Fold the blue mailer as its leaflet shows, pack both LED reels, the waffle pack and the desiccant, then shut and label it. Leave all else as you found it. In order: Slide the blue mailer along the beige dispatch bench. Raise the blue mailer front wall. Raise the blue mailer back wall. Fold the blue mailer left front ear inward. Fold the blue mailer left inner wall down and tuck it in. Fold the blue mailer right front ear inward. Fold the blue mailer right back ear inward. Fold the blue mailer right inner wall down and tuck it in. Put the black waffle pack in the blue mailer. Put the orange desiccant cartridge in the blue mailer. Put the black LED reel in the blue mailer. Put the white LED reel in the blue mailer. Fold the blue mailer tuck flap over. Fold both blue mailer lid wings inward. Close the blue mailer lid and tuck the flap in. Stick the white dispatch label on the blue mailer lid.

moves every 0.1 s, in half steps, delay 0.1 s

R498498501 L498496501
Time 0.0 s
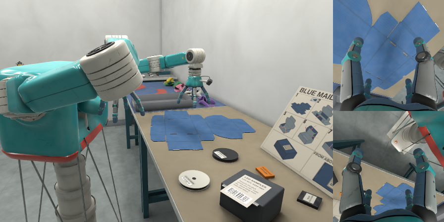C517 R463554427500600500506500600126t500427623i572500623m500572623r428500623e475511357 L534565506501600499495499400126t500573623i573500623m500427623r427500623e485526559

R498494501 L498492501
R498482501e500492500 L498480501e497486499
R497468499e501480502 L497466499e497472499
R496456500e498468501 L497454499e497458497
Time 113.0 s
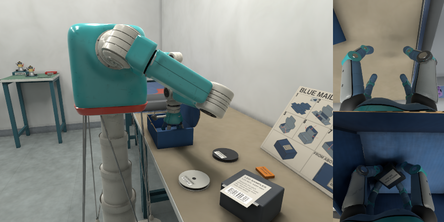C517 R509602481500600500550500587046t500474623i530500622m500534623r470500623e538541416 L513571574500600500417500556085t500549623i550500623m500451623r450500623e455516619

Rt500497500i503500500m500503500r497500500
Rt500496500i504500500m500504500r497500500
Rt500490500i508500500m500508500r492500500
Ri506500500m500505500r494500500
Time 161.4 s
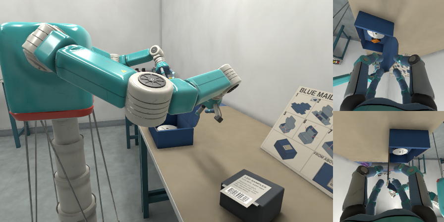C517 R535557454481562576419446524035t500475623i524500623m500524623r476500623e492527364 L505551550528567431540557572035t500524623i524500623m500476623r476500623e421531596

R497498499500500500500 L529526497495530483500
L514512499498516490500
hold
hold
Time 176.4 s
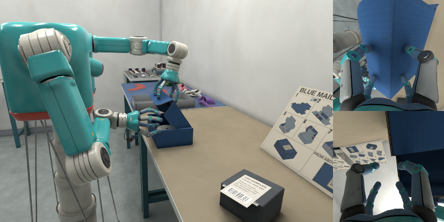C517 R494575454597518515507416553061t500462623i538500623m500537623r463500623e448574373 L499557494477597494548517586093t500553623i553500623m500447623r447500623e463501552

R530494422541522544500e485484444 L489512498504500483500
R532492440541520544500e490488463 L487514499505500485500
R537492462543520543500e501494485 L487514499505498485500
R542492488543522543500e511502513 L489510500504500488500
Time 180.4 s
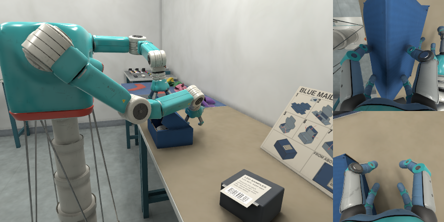C517 R537589515512571570561550439065t500461623i539500623m500539623r460500623e473553433 L495568494511599503550492586092t500553623i553500623m500448623r447500623e461500558

L503522501503500492500
L503516501502500493500t500499500m500501501r501500500
hold
L500504500
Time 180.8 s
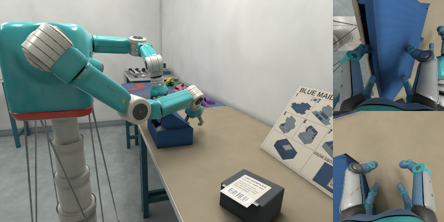C517 R537589515512571570562550439065t500461623i539500623m500539623r460500623e472553433 L496572494517598504549488586093t500553623i553500623m500447623r446500623e461502558

hold
hold
R499498503 L501512502
R500500504498502501500 L501524502501498497500t500499501m500502500r502500501
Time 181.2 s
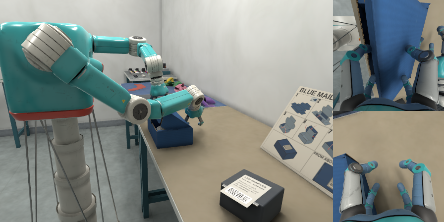C517 R537589515512571570561550439065t500461623i539500623m500539623r460500623e473553433 L496573494518598504549487586093t500553623i553500623m500447624r446500623e461503557

L492530501
R500496500500500500500 L484530498i499500500
L481526496497500510500r504500500
L483518496493500522500t500496500i494500500m500506500r507500500
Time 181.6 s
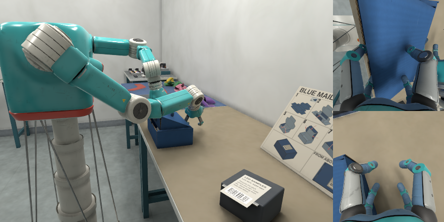C517 R537589515512571569561550438065t500461623i539500623m500539623r460500623e473552434 L494578494518598504549487586094t500554624i554500623m500446623r444500623e461506557

L485518495493500531500t500490499i486500500m500513500r515500500
L488520496493500533500t500483498i477500498m500522498r524500499
L490520495494500528500t500483499i477500498m500523498r525500499
L490524497494500524500t500486500i481500499m500518499r523500501
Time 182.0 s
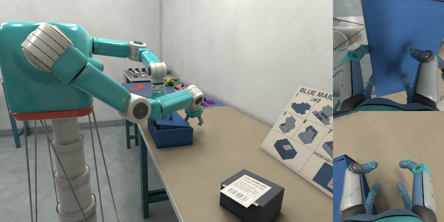C517 R537589515512571569561550438065t500461623i539500623m500539623r460500623e473552434 L493580494502600500549498587092t500554622i551500623m500448624r443500622e461509556

L490528497t500489500i486500499m500513499r518500501
L494524500496500517500t500492501i491500500m500508500r513500502
Lt500494501i493500499m500506499r510500502
R500498500 Lt500506501i509500500m500493500r496500501
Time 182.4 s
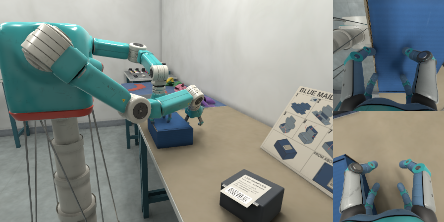C517 R537589515512571569561550438065t500461623i539500623m500539623r461500623e473553434 L492583493497600498550503587077t500546623i543500623m500456624r453500623e461511556

Lt500507500r493500500
Lt500507500i509500500r492500501
L499502498500500504500t500503499r492500500
R500496500t500505500i495500500m500495500r505500500 L499496498t500494500i495500500m500504500r504500501
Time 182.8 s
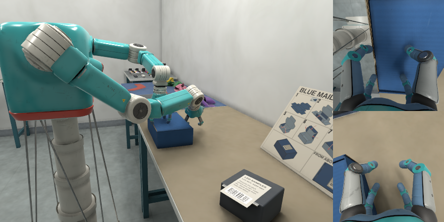C517 R537589515512571569561550438065t500461623i539500623m500539623r460500623e473552434 L492583493495600498549505587092t500554623i553500624m500448624r451500623e461512556

R500486500t500512500i488500500m500488500r512500500 L499470498t500486500i489500500m500510500r505500500
R504472500i488500500m500488500r512500500 L499442498m500510500r505500500
R507460502t500512500i488500500m500488500r512500500 L499428498i495500500m500505500r504500500
R507454502t500501500i497500499m500497499r502500499 L497434499i495500500m500505500r505500500e503458503
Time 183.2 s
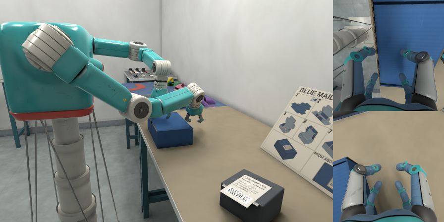C517 R538586515512571569561550438045t500471623i530500623m500530623r470500623e473552434 L492575493494600498549505587071t500541623i544500624m500456624r455500623e461509557

R507452502t500506498i491500497m500490497r509500497 L497458499r505500500
R507456502t500504500i496500500m500495500r504500500 Lt500496499i494500499m500506499r505500499
R505464502t500504501r503500501 Lt500490498i486500497m500514497r513500498
R503474501t500502501i498500501r502500501 Lt500501500i499500500m500501500r501500500
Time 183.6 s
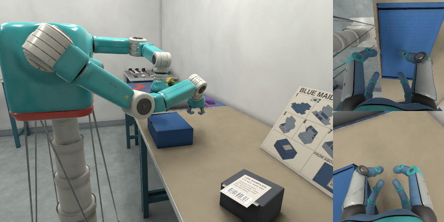C517 R540576516512571569561550438031t500478623i523500623m500522623r477500623e476549435 L492568493493600498549505587060t500536622i537500623m500463623r462500623e461503557

R500484500t500503499i494500498m500494498r505500498 Li503500500m500497500
R499492498t500511495i484500493m500484493r516500493 Lt500506501
Rt500501500i500500501m500501500r501500500
Rt500498501i504500502m500505502r497500502
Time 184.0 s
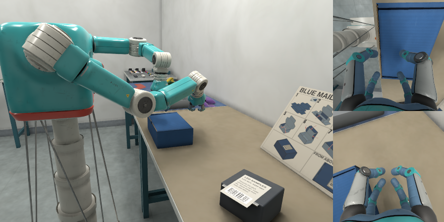C517 R540574516512571569561550438016t500484621i514500620m500514620r485500620e476548435 L492568493493600498549505587065t500539623i539500623m500461623r461500623e461503557

Rt500494503
Re507498491
Re514496482
hold
